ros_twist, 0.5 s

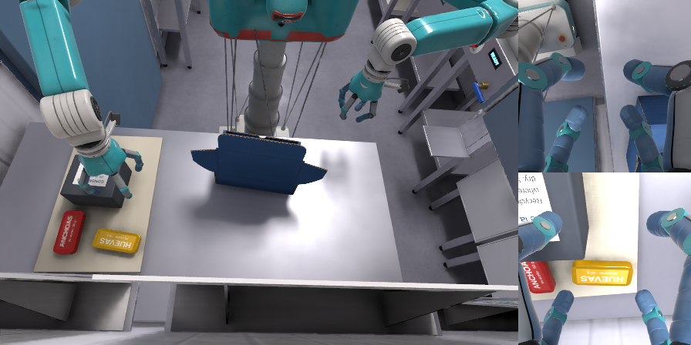R 571 -410 1033, 7 0 -100, 81 58 6, 84, tips 0 -49 123, 48 0 123, 0 49 123, -49 0 123. L 381 174 1037, 8 -7 -99, 81 58 2, 44, tips 0 28 123, 29 0 123, 0 -29 123, -28 0 123. Base. Camera 866 -158 1649, -44 10 -89, 6 99 8

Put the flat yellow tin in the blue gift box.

right_twist: {linear: {x: 0.004, y: 0.000, z: -0.002}, angular: {x: -0.01, y: 0.00, z: 0.00}}
right_gripper: {position: 0.084}
right_thumb: {thumb_x: 0.000, thumb_y: 0.000, thumb_z: 0.000}
right_index: {index_x: 0.000, index_y: 0.000, index_z: 0.000}
right_middle: {middle_x: 0.000, middle_y: 0.000, middle_z: 0.000}
right_ring: {ring_x: 0.000, ring_y: 0.000, ring_z: 0.000}
left_twist: {linear: {x: 0.004, y: 0.001, z: -0.002}, angular: {x: 0.00, y: 0.00, z: 0.00}}
left_gripper: {position: 0.044}
left_thumb: {thumb_x: 0.000, thumb_y: 0.000, thumb_z: 0.000}
left_index: {index_x: 0.000, index_y: 0.000, index_z: 0.000}
left_middle: {middle_x: 0.000, middle_y: 0.000, middle_z: 0.000}
left_ring: {ring_x: 0.000, ring_y: 0.000, ring_z: 0.000}
cmd_vel: {linear: {x: 0.151, y: 0.000}, angular: {z: 0.000}}
